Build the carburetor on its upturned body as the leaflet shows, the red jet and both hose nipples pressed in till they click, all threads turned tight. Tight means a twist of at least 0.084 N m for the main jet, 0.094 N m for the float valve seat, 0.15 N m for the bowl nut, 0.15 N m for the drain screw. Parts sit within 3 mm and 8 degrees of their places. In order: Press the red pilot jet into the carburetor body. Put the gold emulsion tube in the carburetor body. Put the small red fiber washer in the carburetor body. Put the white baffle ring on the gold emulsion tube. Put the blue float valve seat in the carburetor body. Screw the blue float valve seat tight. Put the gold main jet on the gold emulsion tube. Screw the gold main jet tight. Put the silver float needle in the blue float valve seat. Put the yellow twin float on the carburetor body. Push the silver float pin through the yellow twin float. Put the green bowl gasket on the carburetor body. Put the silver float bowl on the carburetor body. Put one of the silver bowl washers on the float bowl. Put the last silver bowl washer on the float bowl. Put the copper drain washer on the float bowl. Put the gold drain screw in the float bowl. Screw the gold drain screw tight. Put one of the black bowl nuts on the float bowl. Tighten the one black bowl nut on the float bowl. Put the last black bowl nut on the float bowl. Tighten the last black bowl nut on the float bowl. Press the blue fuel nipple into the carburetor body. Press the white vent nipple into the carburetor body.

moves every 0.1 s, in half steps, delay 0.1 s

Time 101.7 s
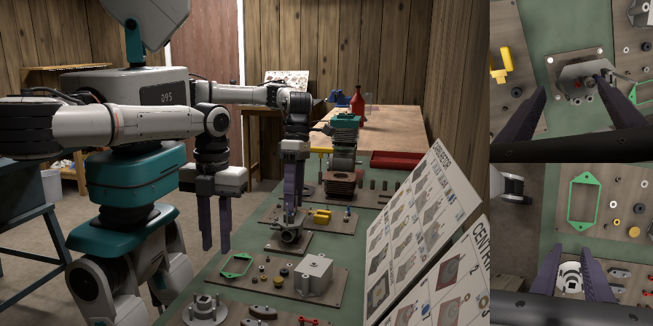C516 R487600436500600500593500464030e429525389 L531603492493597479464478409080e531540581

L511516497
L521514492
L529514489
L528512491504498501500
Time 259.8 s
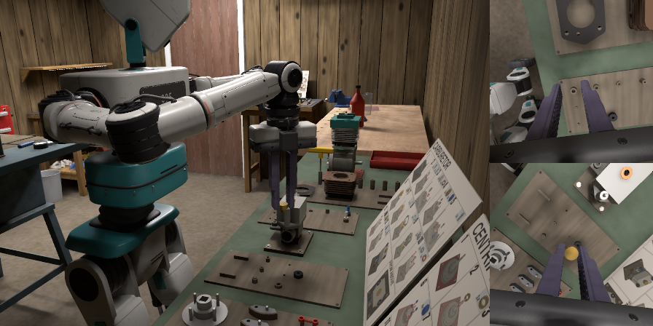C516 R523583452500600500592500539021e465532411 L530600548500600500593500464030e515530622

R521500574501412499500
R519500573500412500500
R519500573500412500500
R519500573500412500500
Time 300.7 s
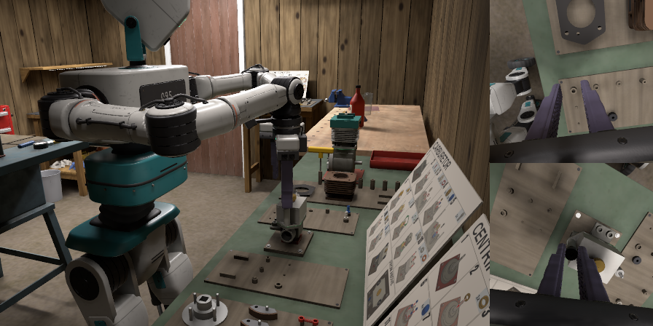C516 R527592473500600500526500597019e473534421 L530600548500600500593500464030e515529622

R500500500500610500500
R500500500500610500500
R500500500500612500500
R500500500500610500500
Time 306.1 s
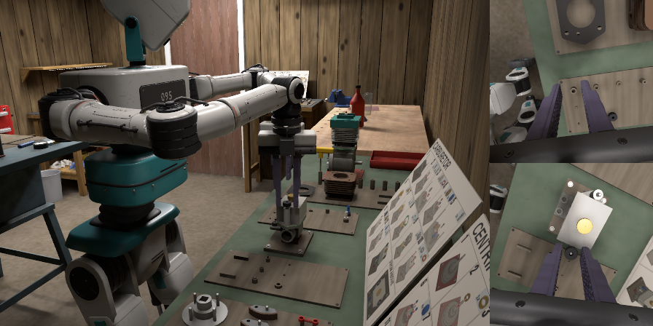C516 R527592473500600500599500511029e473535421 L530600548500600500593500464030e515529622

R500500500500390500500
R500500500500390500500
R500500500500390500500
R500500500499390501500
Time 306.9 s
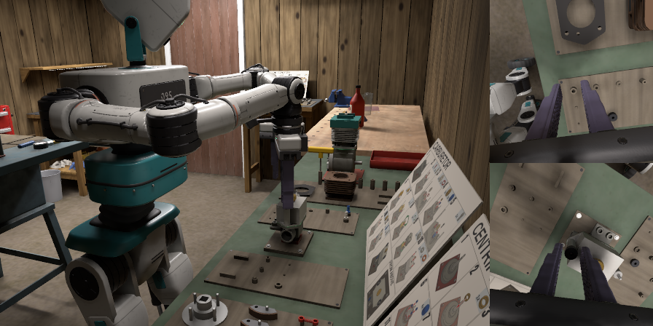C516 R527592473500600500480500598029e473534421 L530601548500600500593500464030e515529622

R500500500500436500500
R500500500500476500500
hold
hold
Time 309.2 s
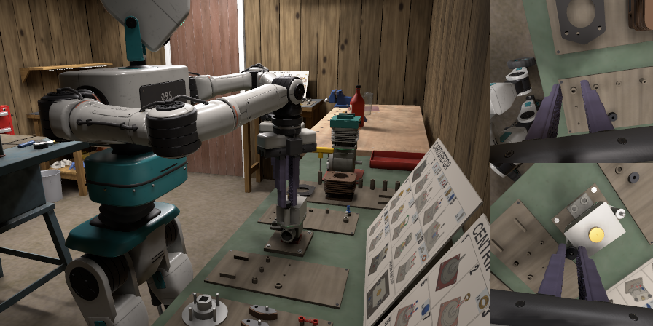C516 R527592473500600500599500517017e473534421 L530601548500600500593500464030e515529622

R500502500500610500500
R500502500500612500500
R500502500500612500500
R500502500500610500500e500508500
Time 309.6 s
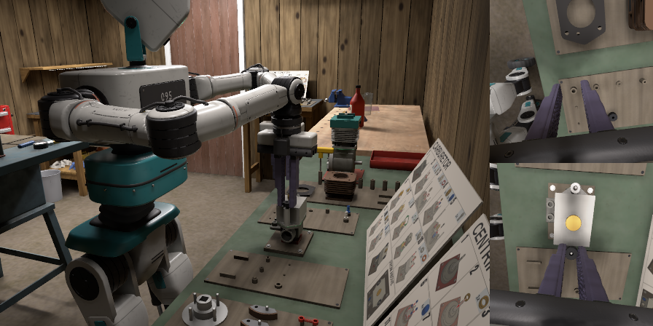C516 R527592473500600500579500438017e473535421 L530600548500600500593500464030e515529622

R500502500500610500500
R500502500500610500500
R500502500500610500500
R500502500500610500500
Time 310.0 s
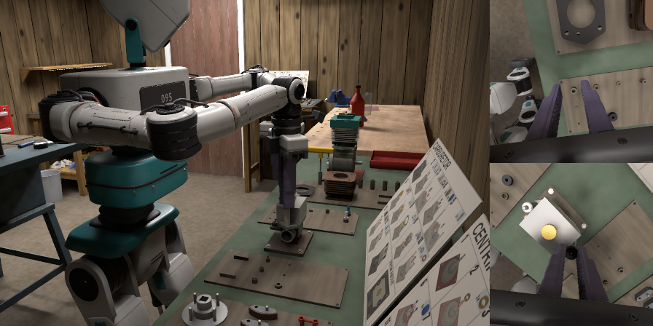C516 R527592473500600500508500400017e473536422 L530600548500600500593500464030e515529622

R500502500500610500500
R500502500500610500500e502512504
R500502500500610500500 Le501500499
R500502500500610500500
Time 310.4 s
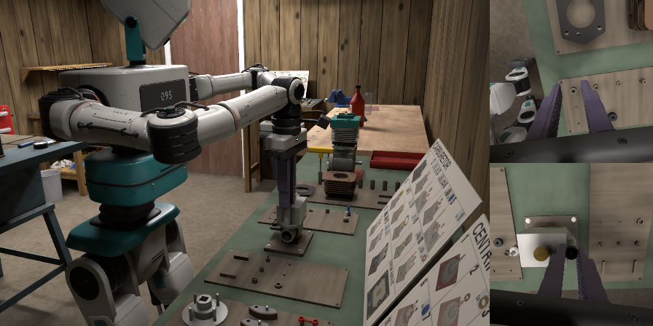C516 R527592473500600500432500427017e473538422 L530600548500600500593500464030e515529622

R500502500500612500500
R500502500500612500500
R500502500500610500500
R500502500500610500500
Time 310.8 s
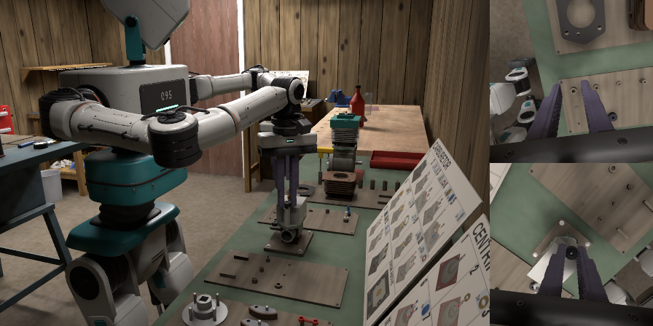C516 R527592473500600500400500502017e473539422 L530600548500600500593500464030e515529622

R500502500500602500500
R500500500500564500500
hold
R500500500500504500500
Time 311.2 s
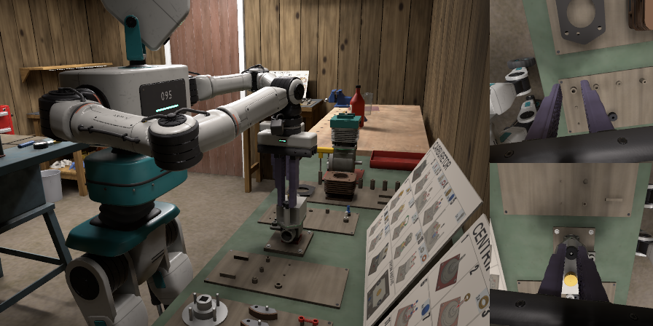C516 R527592473500600500413500549017e473540422 L530601548500600500593500464030e515529622

hold
hold
R500500500500498500511
R500500500500490500500
R500500500500452500500
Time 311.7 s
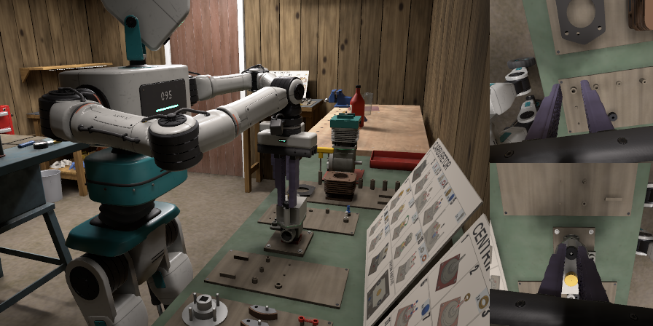C516 R527592473500600500411500547017e473540422 L530600548500600500593500464030e515529622

R500500500500412500500
R500500500500394500500
R500500500500390500500
R500500500500390500500
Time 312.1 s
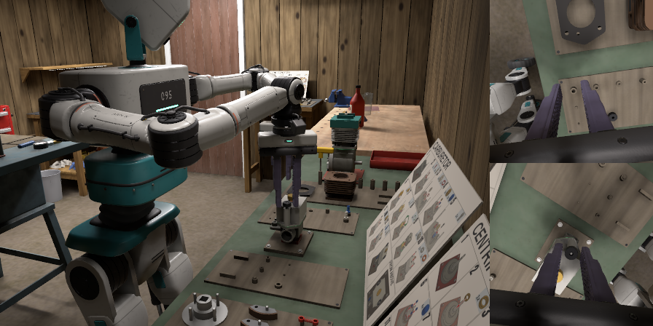C516 R527592473500600500403500475028e473539422 L530600548500600500593500464030e515529622

R500500500500390500500
R500500500500390500500
R500500500500390500500
R500500500500390500500
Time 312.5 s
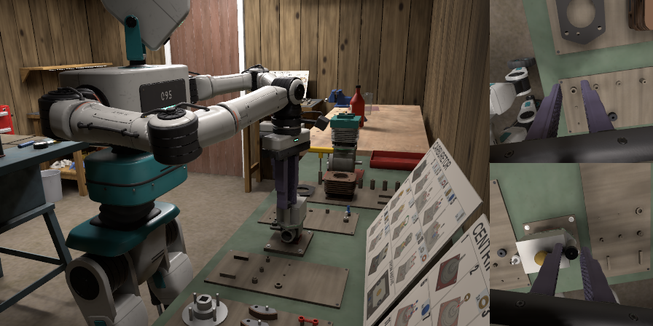C516 R527592473500600500453500412028e473537422 L530600548500600500593500464030e515529622

R500500500500390500500
R500500500500390500500
R500500500500390500500
R500500500500392500500
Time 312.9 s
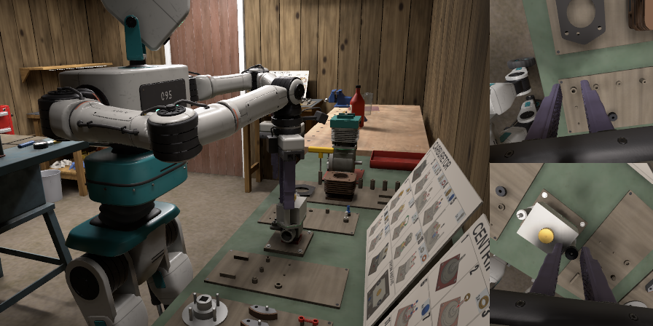C516 R527592473500600500533500406028e473536422 L530600548500600500593500464030e515529622

R500500500500392500500
R500500500501390501500
R500500500501390501500
R500500500500390500500
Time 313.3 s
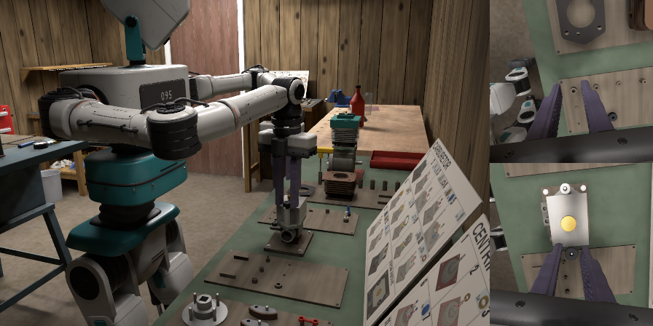C516 R527592473500600500592500460028e473535422 L530600548500600500593500464030e515529622

R500500500500390500500
R500500500500390500500
R500500500500390500500
R500500500500390500500
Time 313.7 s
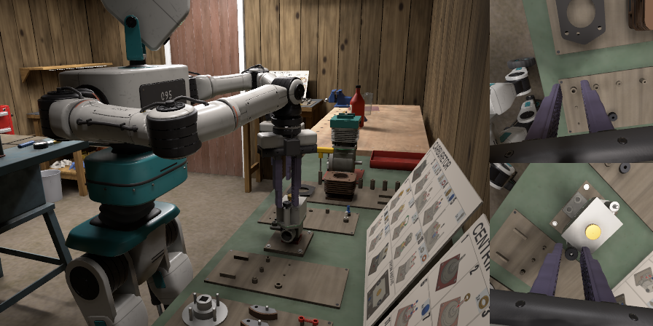C516 R527592473500600500591500541028e473535422 L530600548500600500593500464030e515529622

R500500500500390500500
R501500499500390500500
R500500500500390500500
R500500500500390500500
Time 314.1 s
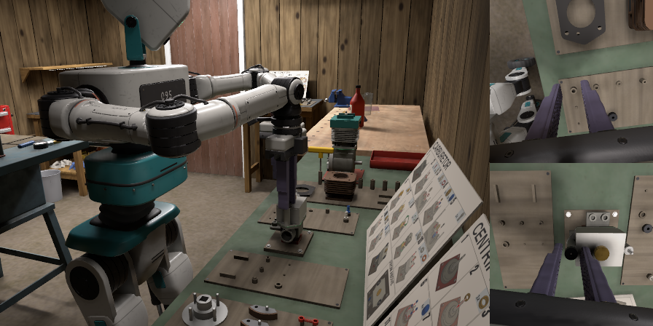C516 R527592473500600500531500595028e473534421 L530600548500600500593500464030e515529622

R500500500500390500500
R500500500500392500500
R500500500500398500483
R500500500500434500500
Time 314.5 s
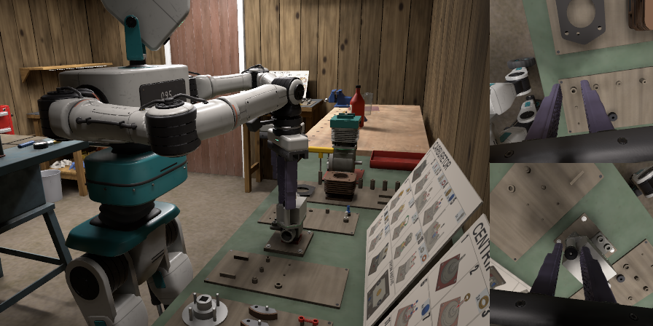C516 R527592473500600500453500588028e473534421 L530600548500600500593500464030e515529622

R500500500500476500500
hold
hold
hold
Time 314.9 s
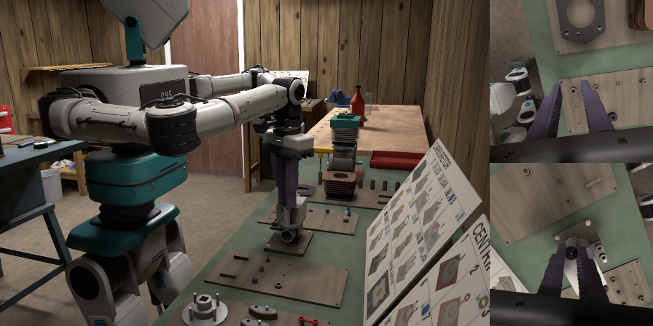C516 R527592473500600500444500583018e473534421 L530601548500600500593500464030e515529622

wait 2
R500500500500546500490
R500500500500592500500
R500500500499608501500
R500500500499610501500
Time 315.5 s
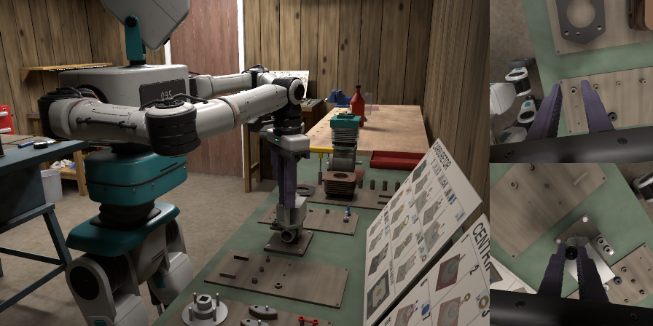C516 R527592473500600500484500599018e473534421 L530600548500600500593500464030e515529622

R500500500500610500500
R500500500500610500500
R500500500500610500500
R500500500500610500500
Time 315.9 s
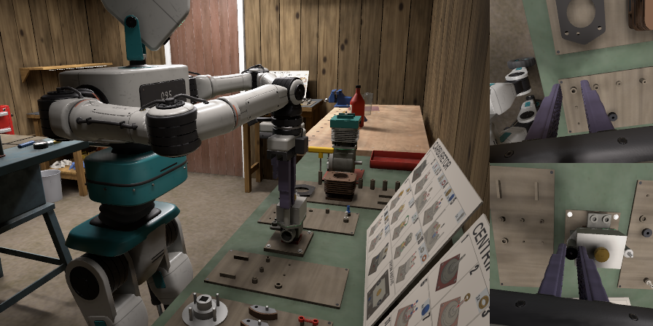C516 R527592473500600500562500578017e473534421 L530600548500600500593500464030e515529622

R500500500500610500500
R500500500500610500500
R500500500500610500500e500508500
R500500500500610500500
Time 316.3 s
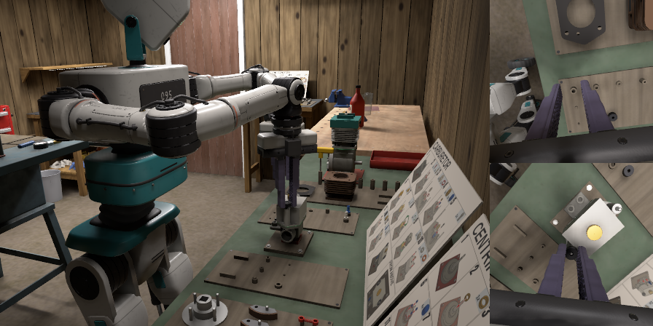C516 R527592473500600500600500507017e473535421 L530601548500600500593500464030e515530622

R500500500500610500500
R500500500500612500500
R500500500500612500500
R500500500500610500500
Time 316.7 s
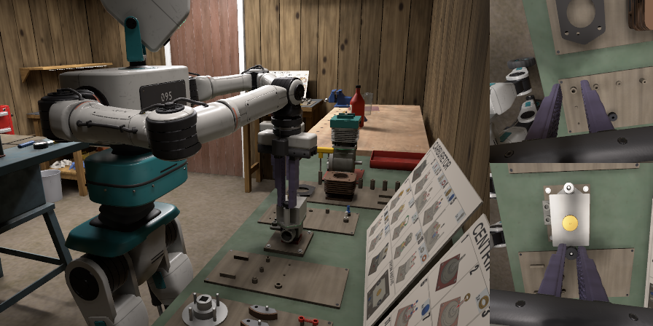C516 R527592473500600500572500431017e473536421 L530600548500600500593500464030e515530622

R500500500500610500500
R500500500500610500500
R500500500500610500500
R500500500500610500500
